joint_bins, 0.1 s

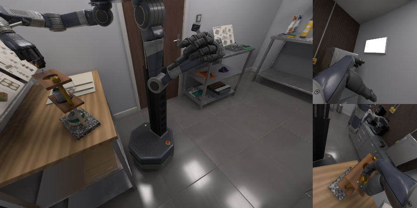R joints 37 88 -77 67 121 -93 -78, 503 -136 1203, 0 4 -100, -37 93 3, 18, tips 16 29 124, 24 62 125, 6 62 125, -11 43 56, -22 42 51. L joints 88 11 20 113 101 -93 -11, 239 478 1280, 92 -28 -26, -38 -63 -67, 96, tips 15 12 123, 21 -106 124, 4 -106 125, -13 -107 122, -28 -104 102. Torso joints 745. Base. Camera 497 667 1385, -53 -58 -62, -71 70 -5

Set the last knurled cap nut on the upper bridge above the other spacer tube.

128 127 127 128 127 129 127 7 128 128 128 128 128 128 128 128 128 128 128 128 128 128 128 128 128 128 128 128 128 128 255 128 128 128 128 128 128 128 128 128 128 128 128 128 128 128 128 128 128 128
